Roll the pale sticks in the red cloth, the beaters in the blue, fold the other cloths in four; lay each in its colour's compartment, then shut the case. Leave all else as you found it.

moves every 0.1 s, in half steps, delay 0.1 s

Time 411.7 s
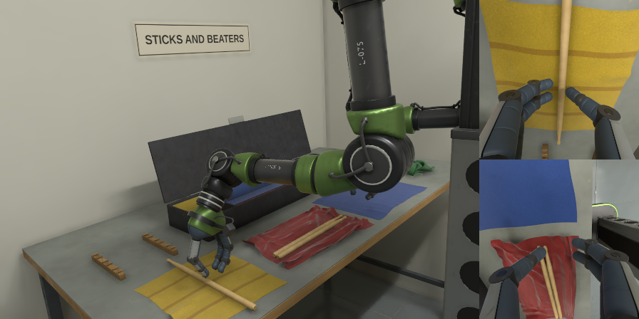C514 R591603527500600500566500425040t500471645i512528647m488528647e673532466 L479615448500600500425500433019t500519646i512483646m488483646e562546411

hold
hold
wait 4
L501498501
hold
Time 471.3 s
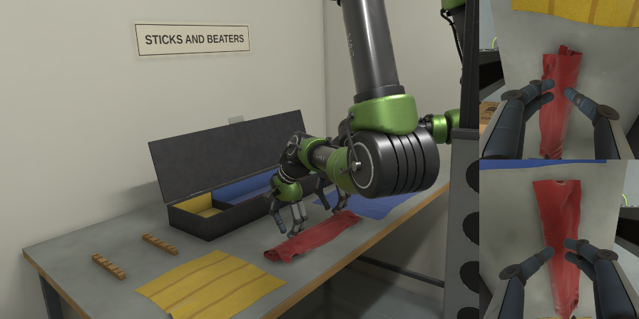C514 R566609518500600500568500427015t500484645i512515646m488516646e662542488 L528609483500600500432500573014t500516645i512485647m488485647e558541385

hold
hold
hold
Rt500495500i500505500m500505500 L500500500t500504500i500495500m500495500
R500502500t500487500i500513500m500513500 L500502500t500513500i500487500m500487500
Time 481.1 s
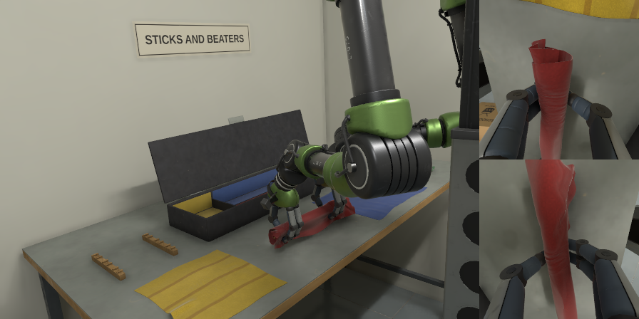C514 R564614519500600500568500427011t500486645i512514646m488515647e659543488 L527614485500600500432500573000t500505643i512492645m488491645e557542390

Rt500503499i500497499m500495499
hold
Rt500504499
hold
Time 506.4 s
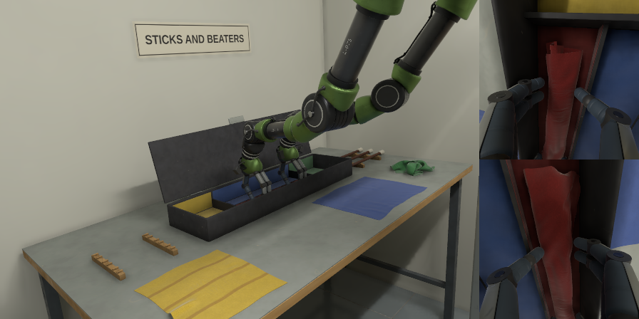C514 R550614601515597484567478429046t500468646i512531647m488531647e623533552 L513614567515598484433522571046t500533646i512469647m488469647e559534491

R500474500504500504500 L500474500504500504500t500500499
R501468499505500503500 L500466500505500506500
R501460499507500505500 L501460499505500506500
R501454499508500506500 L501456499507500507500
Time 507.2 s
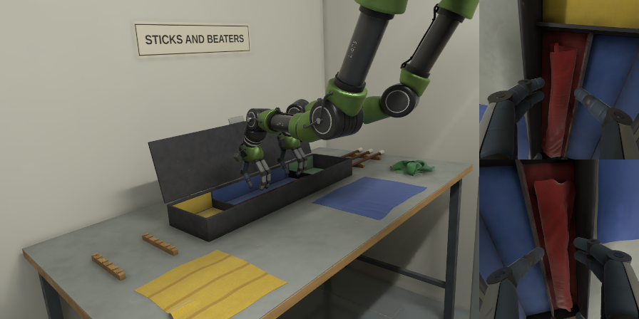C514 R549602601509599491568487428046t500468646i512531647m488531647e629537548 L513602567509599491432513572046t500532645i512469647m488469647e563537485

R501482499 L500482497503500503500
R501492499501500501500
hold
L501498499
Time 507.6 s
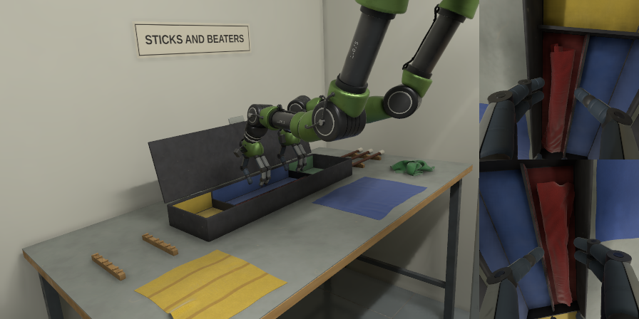C514 R549599601507599492568489427046t500468646i512531647m488531647e630538547 L513599567507599492432511572046t500532645i512469647m488469647e564538484

hold
R503498500t500505500i500496500m500496500 Lt500497500i500503499m500503499
R507492499504506502500t500503500i500498500m500498500 L504496496
R511484498505514503500t500507498i500495499m500495499 L508494491
R520476496508526506500t500502500i500499500m500499500 L512492484501500501500t500498500i500502500m500502500
R524468497509534508500t500505499i500497499m500496499 L517490477t500494498i500505499m500505499
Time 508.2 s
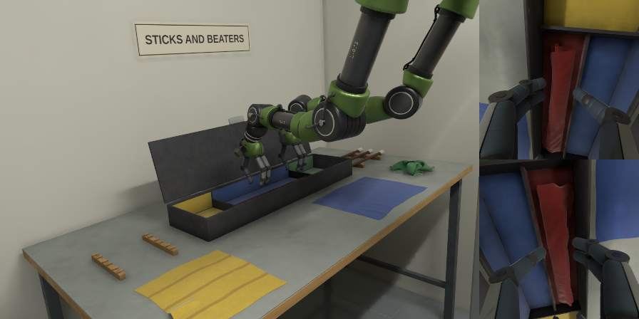C514 R550598601506600494565491424038t500473645i512527646m488528646e633539545 L513599566507599492432510572041t500530645i512472646m488471646e565539482

R529468496511538509500t500499501i500499501m500499501 L520488474501500501500t500499500i500500501m500500501
R528470499511540509500t500502500i500498500m500497500 L520486474501500501500i500499500m500499500
R528478502508540509500t500498500i500500501m500500501 L520488474501500501500
R527484506506542510500t500499500 L518488476501500501500m500499500
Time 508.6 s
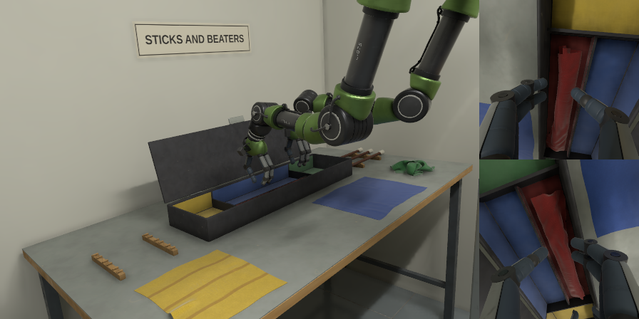C514 R555593601499600499546499411034t500474645i512526646m488526647e638541541 L516597562506600494432509572038t500528645i512473647m488473647e568541477

R526490509504542510500m500501500 L520490474501500501500t500501500
R526492509502542511500 L521490473
R526492509502540511500 L523490472501500501500
R526492509502540511500 L523490472
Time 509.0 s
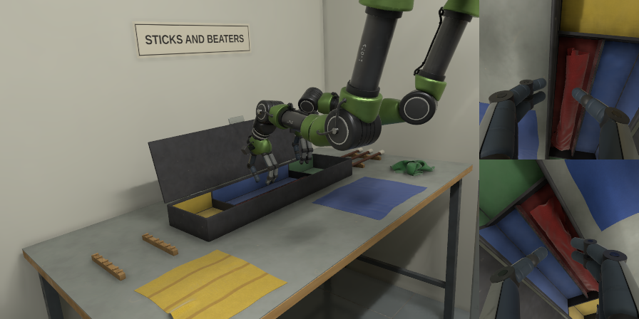C514 R558591603494600502526503403036t500473645i512526647m488526647e640542540 L519596559505600494432508573040t500529645i512472646m488472647e571543474

R526492509502540511500 L524492470501500501500
R526492509502542511500 L524494470
R526494509502542511500 L525496467501500501500
R526492509502542511500 L525496467
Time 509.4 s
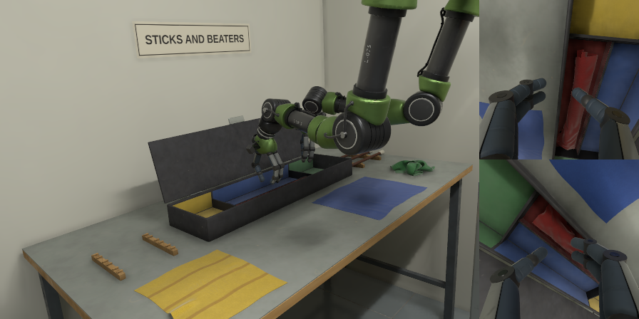C514 R563590605487599506498506400036t500473645i512526647m488526647e644544538 L523594553504600495432507573040t500529645i512472646m488472647e575545467

R526492509502542511500 L526498466501500501500
R526492509502542511500 L527498468
R526494509502542511500 L527500468
R526492509502540511500 L527500468501500501500
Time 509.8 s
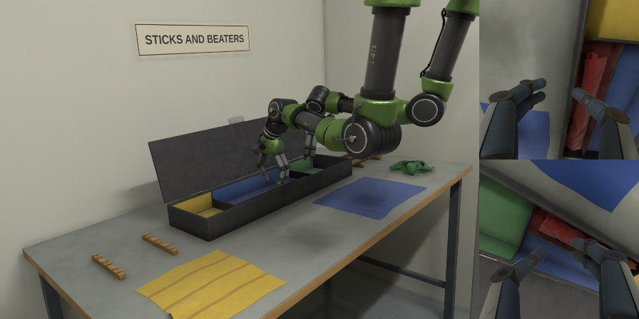C514 R567589606482598510476506403036t500473645i512526647m488526647e645544537 L527594548504600496432506573040t500529645i512472646m488472647e578546462

R526492509504540510500 L526500466
R525492507502540511500 L526498466
R525494507502542511500 L526498466
R524494509499542511500 L527500468501500501500
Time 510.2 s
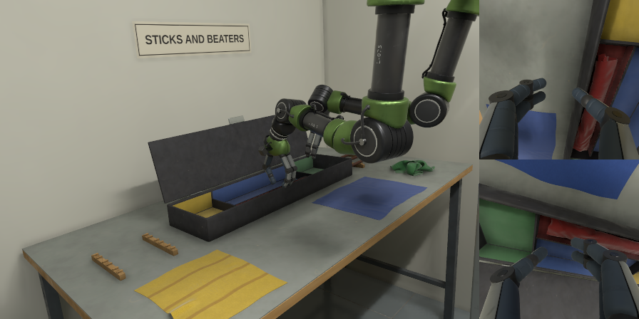C514 R571588608478596517450504413036t500473645i512526647m488526647e647544537 L532594542503600496431505573040t500529645i512472646m488472647e582547454

R523494511499542511500 L526500469
R523494511498540513500 L527500468
R522496513496540514500 L526498466
R521498511496540514500 L526498466501500501500
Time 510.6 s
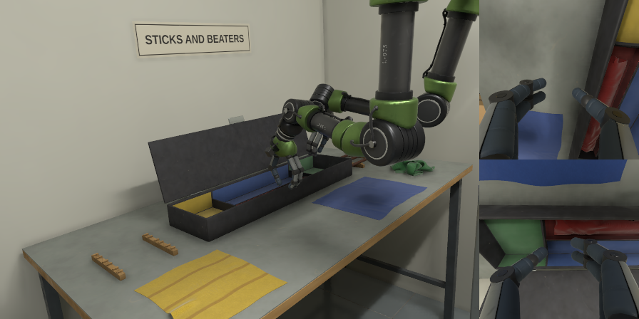C514 R574587610476595522433500426036t500473645i512526647m488526647e647544537 L536594538502600497431504573040t500529645i512472646m488472647e584547449

R518498514495540515500 L526500466
R518500514493538517500 L527500468
R516500515493538519500 L527500468
R515502516492538521500 L527498468503500500500
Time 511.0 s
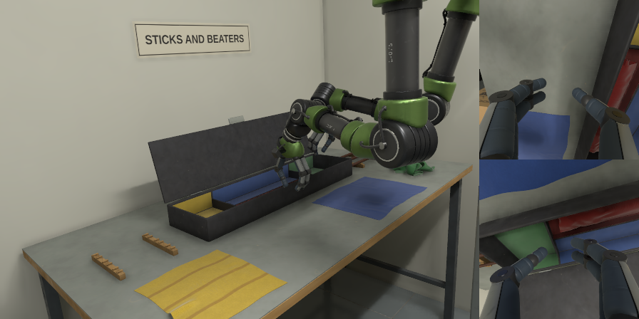C514 R577587613473593525418491444036t500473645i512526647m488526647e647544538 L540594532502600498431503573040t500529645i512472646m488472647e587547443

R515500516492538521500 L526498466
R515500516490536519500 L528500465
R515500516490536519500 L526500466501500501500
R515502516490536519500 L527500468
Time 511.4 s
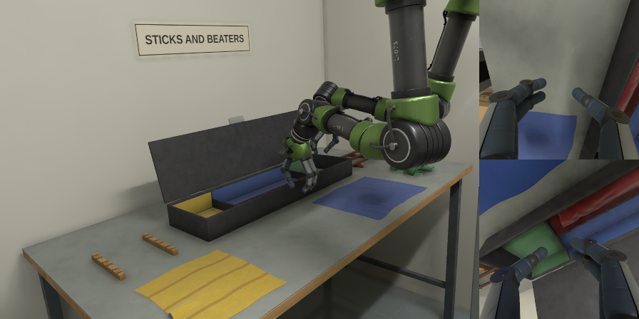C514 R580587616468591527409478464036t500473645i512526647m488526647e648544539 L545594527501600499431502573040t500529645i512472646m488472647e590546436

R515502516490538519500 L527500468
R513502515490538519500 L526500469
R513500515490538519500 L525502467501500501500
R513502515490536519500 L523502469
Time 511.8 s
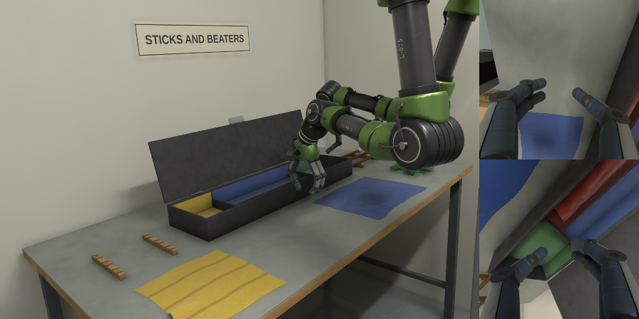C514 R582588619463588530407465490036t500473645i512526647m488526647e648544541 L550594521501600499431501573040t500529645i512472646m488472647e593544427

R515502516490536519500 L524504470
R515502516490536519500 L524504470
R516500515490538519500 L523506472
R516500515493538519500 L520508471
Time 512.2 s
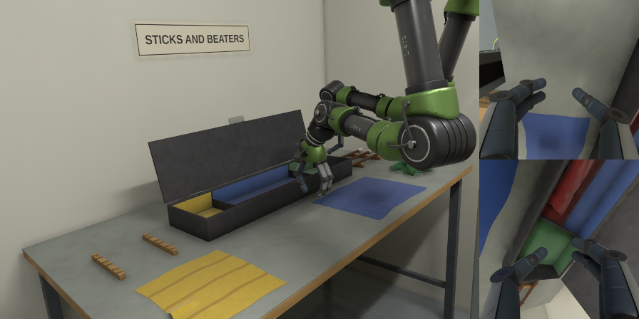C514 R584588622460585533412454512036t500473645i512526647m488526647e649544543 L553595516500600500431500573040t500529645i512472646m488472647e594542421

R515502516493538519500 L520508474
R513502515492536521500 L520508474
R513502515490536519500 L520508474
R513500515490536519500 L520510474
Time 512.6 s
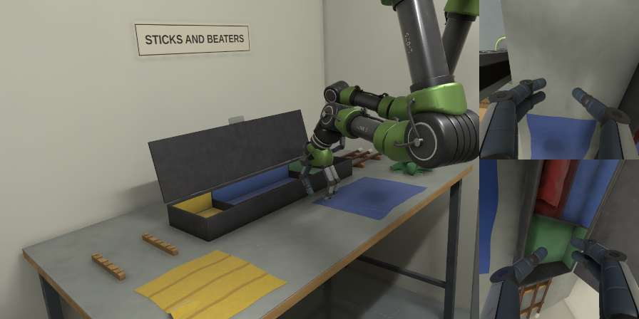C514 R586588625459583538421447530036t500473645i512526647m488526647e650544543 L556596512500600500431500573040t500529645i512472646m488472647e594540417

R513502515490536519500 L520510474
R513502515490536519500 L518510476
R511502512493532517500 L517508480
R511500509495524512500 L512508484
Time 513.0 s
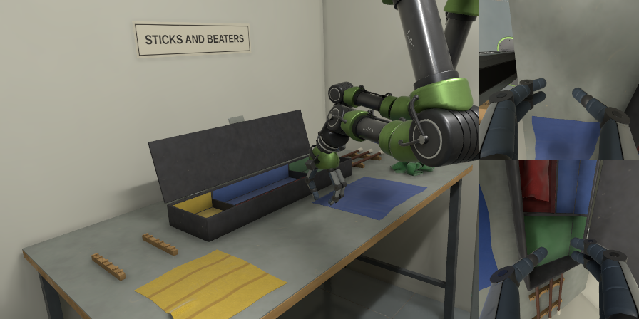C514 R588589628458580542436441549036t500473645i512526647m488526647e651544544 L560598508500600500431500573040t500529645i512472646m488472647e594538412

R507500505497514508500 L509504489
hold
hold
hold
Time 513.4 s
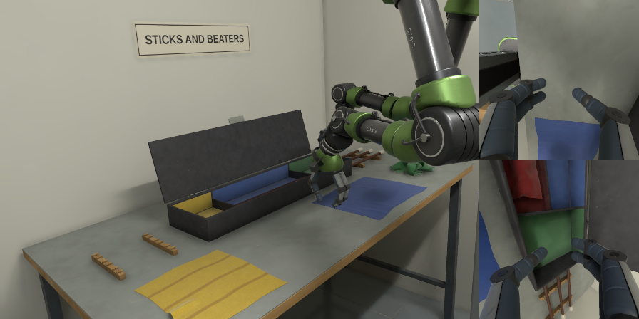C514 R589589629458579545446439558036t500473645i512526647m488526647e652544544 L561599506500600500431500573040t500529645i512472646m488472647e594537410

B500499500
B500493500
B500482500
B500468501
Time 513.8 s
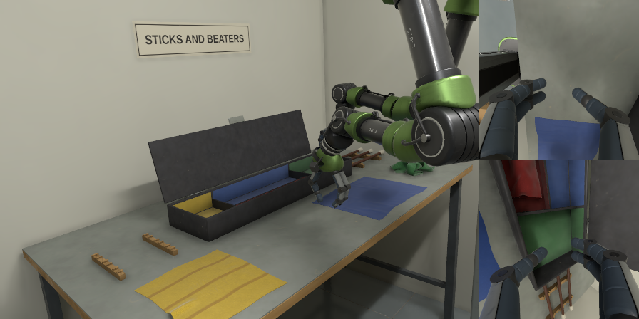C514 R590589630458579545446439557036t500473645i512526647m488526647e653544544 L562599507500600500431500573040t500529645i512472646m488472647e595537410

B500456501
B500446501
R507500505 B500440500
B500437501
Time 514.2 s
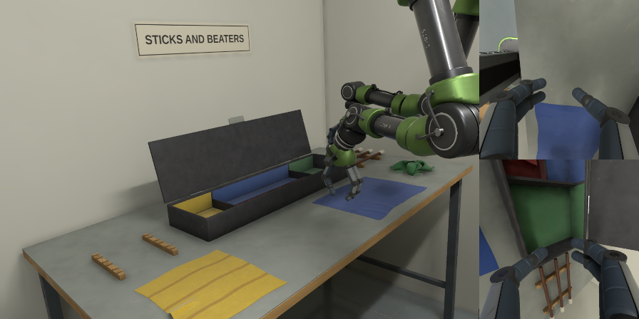C514 R604589643458579545446439557036t500473645i512526647m488526647e664544556 L576599520500600500431500573040t500529645i512472646m488472647e606538421

L500500497 B500438501
B500442501
B500449500
B500458500
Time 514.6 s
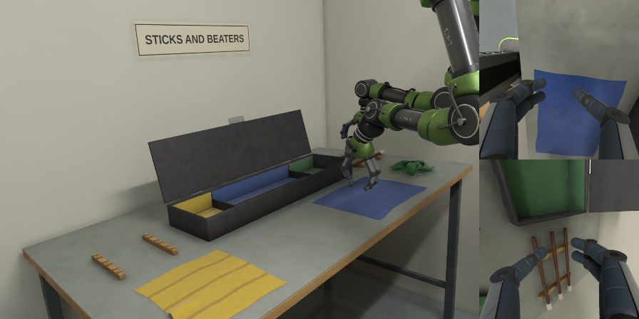C514 R622589661458579545446439557036t500473645i512526647m488526647e683544573 L595599537500600500431500572040t500529645i512472646m488472647e626537439

B500469500
B500483501
hold
hold
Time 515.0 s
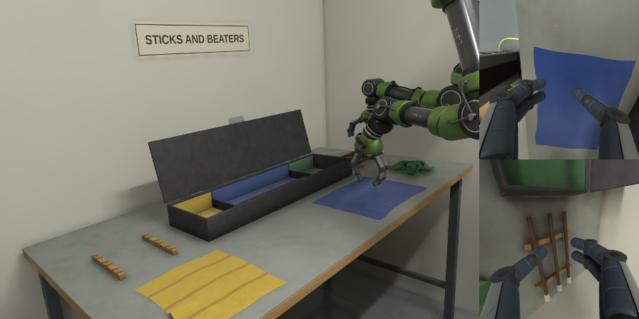C514 R630589669457579544446439557036t500473645i512526647m488526647e693544582 L603599545500600500431500572040t500529645i512472646m488472647e636537448

hold
hold
hold
hold
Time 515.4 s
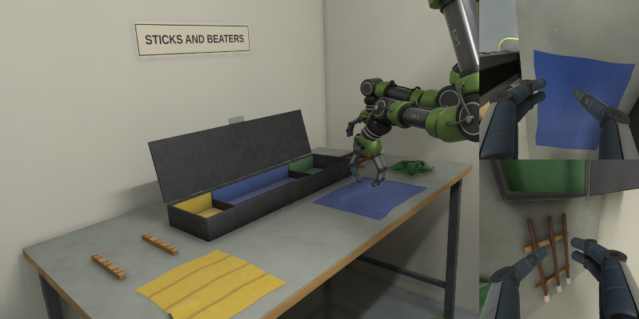C514 R629589667458579545446439557036t500473645i512526647m488526647e692544582 L602599544500600500431500572040t500529645i512472646m488472647e635537448

hold
hold
hold
hold
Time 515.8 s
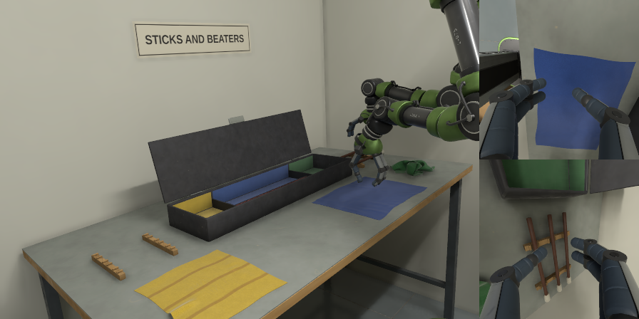C514 R629589668458579545446439557036t500473645i512526647m488526647e692544582 L602599544500600500431500572040t500529645i512472646m488472647e635537448

R501510499e500510500 L501510499e500510500
R501526499e500526500 L501526499e500526500
R503542500e500542500 L501542499e500542500
R501546499e500550500 L501546499e500550500
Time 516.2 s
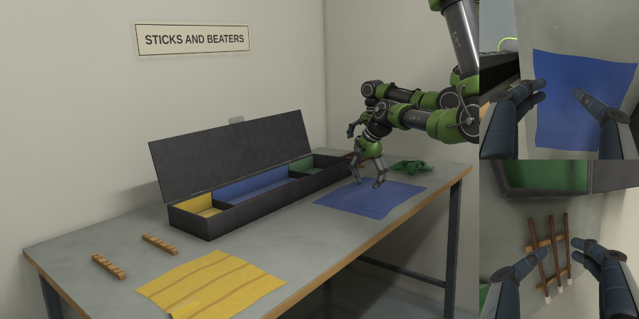C514 R629592668458579545446439557036t500473645i512526647m488526647e692545582 L602602544500600500431500572040t500529645i512472646m488472647e635539448

R501538499e500542500 L501538499e500542500
L501522499
hold
hold
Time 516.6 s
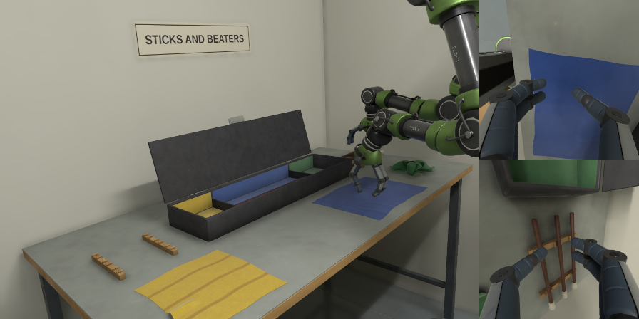C514 R629597668458579545446439557036t500473645i512526647m488526647e692553582 L602608544500600500431500572040t500529645i512472646m488472647e635546448

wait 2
Ri500498500m500499500
R508502503t500502499i500497499m500498499 L496496496500498500500
R519506510t500505499i500495499m500495499 L492494488500494500500
R532510517499500499500t500501500i500498500m500499500 L487490482500492500500
R542514524t500504499i500496499m500497499 L483488475500488500500
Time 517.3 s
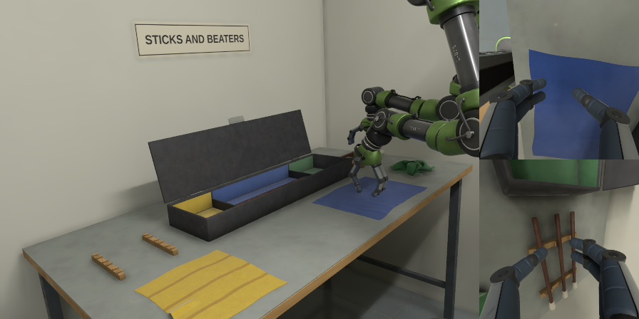C514 R631598668458579545446439557032t500475645i512524646m488524646e693553582 L601607544500600500430500572040t500529645i512472646m488472647e636546448

R548516527499500499500t500499501i500501500m500501500 L479486473500486500500
R552518529499502499500i500502500 L478486472500486500500
R552518529497502497500m500501501 L479484473501486501500
R552518529 L478484472500486503500
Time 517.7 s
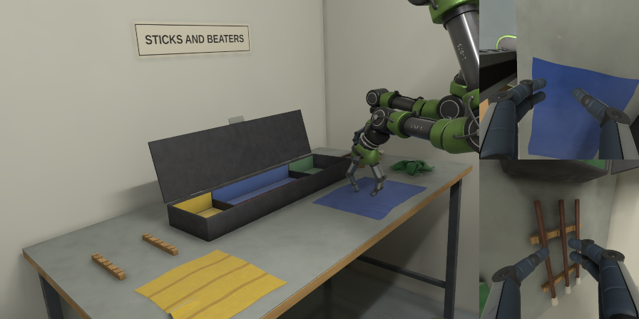C514 R639601673459580544445440558031t500475645i512523646m488524646e694553584 L598605539501600500424500565040t500529645i512472646m488472647e641544446

R551518527 L478486472499486501500
R551520527499500499500 L478486472500486500500
R552518529499500499500 L478486472500486500500
R549518528497500497500 L479486473500486500500
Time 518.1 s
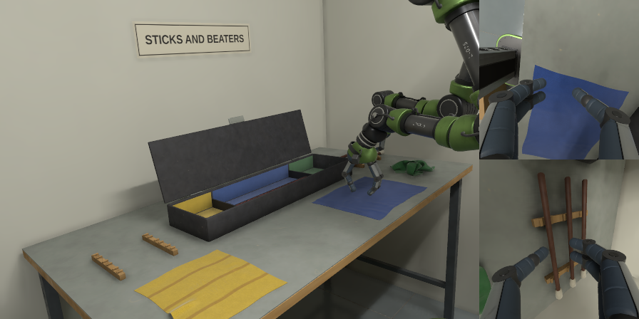C514 R648605679459581543445441559032t500475645i512524646m488524647e696552587 L594602534500600500419500559040t500529645i512472646m488472647e646543446

R542514524 L482486476499488501500
R532510517 L486490481500490500500
R521506508 L492494488
L496498493
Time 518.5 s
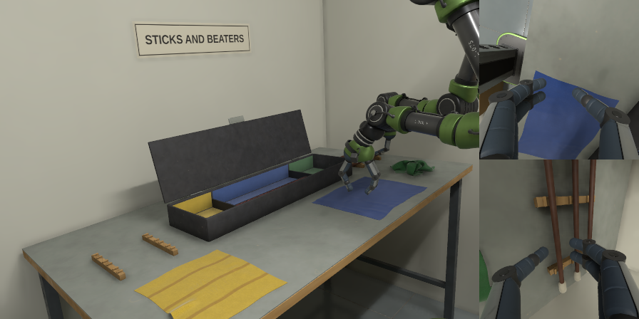C514 R655608683460582542444442559032t500475645i512524646m488524647e696552589 L590600531500600500415500553040t500529645i512472646m488472647e650543447

hold
hold
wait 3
R499502501499500499500t500501500m500499500
R497508505t500505499i500497500m500496499
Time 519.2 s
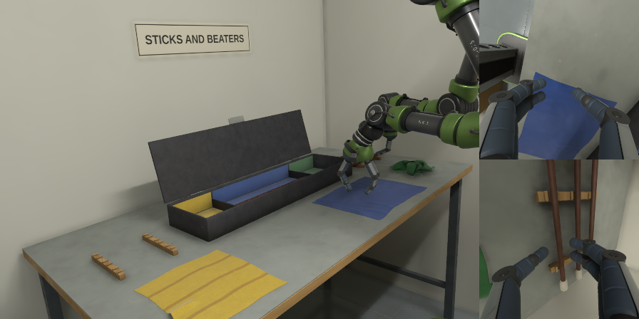C514 R655608683460582542444442560032t500475645i512524646m488524647e697552589 L590600530500600500415500553040t500529645i512472646m488472647e650543447

R495514510t500501500i500499500m500499500
R493520514499500499500t500504499i500497499m500497499
R493524517497500497500t500501500i500498500m500499500
R493526517t500502500m500498500
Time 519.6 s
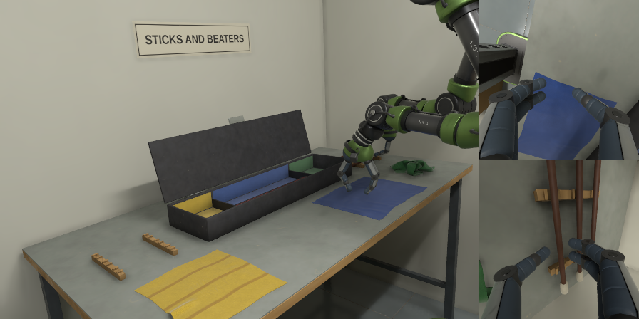C514 R654611685461583541443444560026t500478645i512522646m488521646e695550592 L590600530500600500415500553040t500529645i512472646m488472647e650543447

R495524515497500497500t500505498i500496499m500496499
R493520514t500499501i500499501m500500501
R494518511
R494514508i500501501
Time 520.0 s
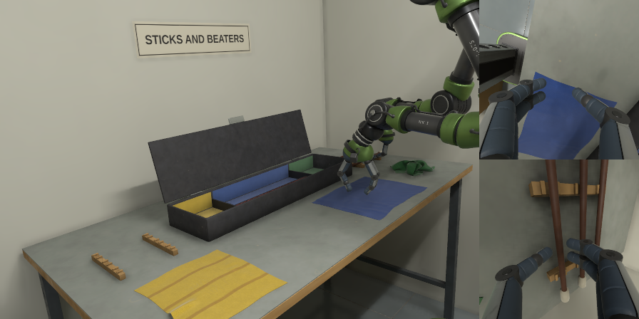C514 R653615688462584540443445561022t500480645i512520646m488520646e693549596 L590600530500600500415500553040t500529645i512472646m488472647e650543447

R494514505
R496512504
R496510504
R497506503
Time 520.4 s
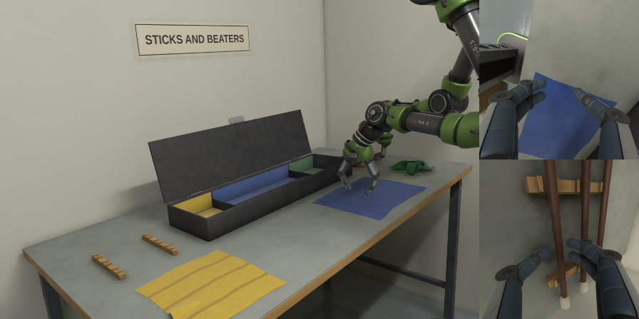C514 R652618689463584540442446561025t500478646i512520647m488521647e693548598 L590600530500600500415500553040t500529645i512472646m488472647e650543447

hold
hold
R501500499
hold
hold
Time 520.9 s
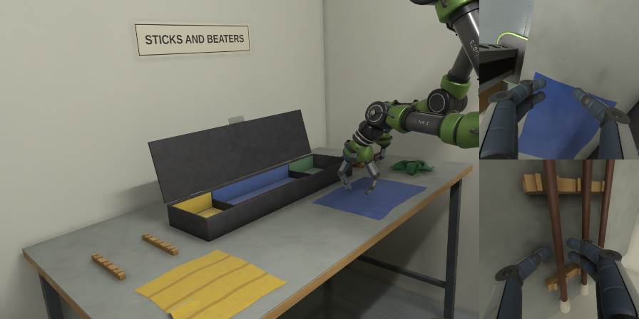C514 R652619690463584540443445561025t500478646i512520647m488521647e692548599 L590600530500600500415500553040t500529645i512472646m488472647e650543447

Rt500505500i500495500m500495500
Rt500506500m500494500
Rt500506500i500495500m500494500
Rt500506500i500494500m500494500
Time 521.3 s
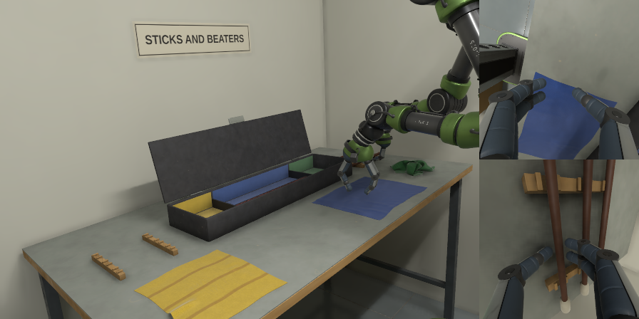C514 R652619690463584540443445561015t500483646i512516647m488516647e692548599 L590600530500600500415500553040t500529645i512472646m488472647e650543447

Rt500506500i500495500m500494500
Rt500506500i500494500m500494500
Rt500503498i500497498m500497498
Rt500508496i500494497m500494497
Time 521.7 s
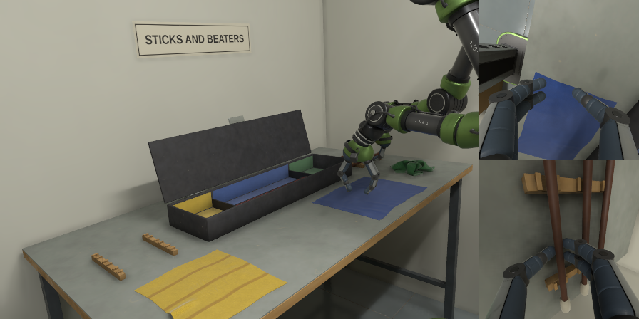C514 R652619690463584540443445561010t500486647i512513648m488513648e692548599 L590600530500600500415500553040t500529645i512472646m488472647e650543447

Rt500512494i500491496m500490495
hold
Rt500512495i500491496
hold
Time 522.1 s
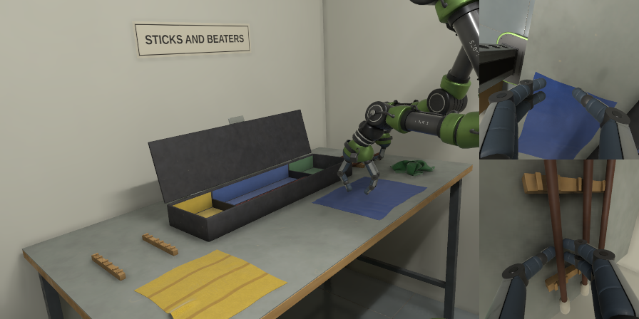C514 R652619690463584540443445561008t500487645i512513647m488513647e692548599 L590600530500600500415500553040t500529645i512472646m488472647e650543447

hold
R500494497
R500490497
R500486497
